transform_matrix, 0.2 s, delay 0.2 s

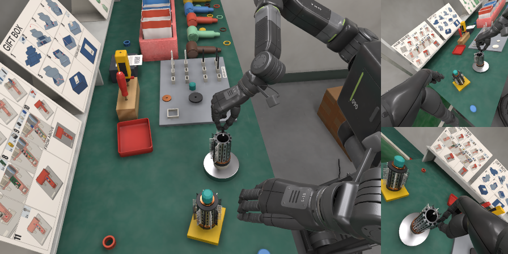R 486 -12 169, 9 1 -100, 99 13 9, 0, tips 16 36 124, 16 54 126, 6 45 63, -10 43 56, -22 42 51. L 436 352 333, -9 -15 -98, -86 50 0, 96, tips 15 12 123, 21 -106 124, 4 -106 125, -13 -107 122, -28 -104 102. Base. Camera 594 593 840, -1 -67 -74, -100 6 -3
right matrix: -0.131 0.987 0.090 0.486 0.991 0.131 0.015 -0.012 0.003 0.092 -0.996 0.169; gripper: 0.000; thumb: 0.016 0.036 0.124; index: 0.016 0.054 0.126; middle: 0.006 0.045 0.063; ring: -0.010 0.043 0.056; little: -0.022 0.042 0.051
left matrix: -0.494 -0.865 -0.091 0.436 -0.851 0.502 -0.153 0.352 0.178 0.002 -0.984 0.333; gripper: 0.096; thumb: 0.015 0.012 0.123; index: 0.021 -0.106 0.124; middle: 0.004 -0.106 0.125; ring: -0.013 -0.107 0.122; little: -0.028 -0.104 0.102
base: 0.000 0.000 0.000

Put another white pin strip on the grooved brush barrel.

right matrix: -0.131 0.987 0.090 0.486 0.991 0.130 0.014 -0.012 0.003 0.091 -0.996 0.169; gripper: 0.006; thumb: 0.015 0.031 0.124; index: 0.015 0.061 0.126; middle: 0.006 0.043 0.069; ring: -0.010 0.040 0.062; little: -0.022 0.040 0.057
left matrix: -0.494 -0.865 -0.091 0.436 -0.851 0.502 -0.153 0.351 0.178 0.002 -0.984 0.333
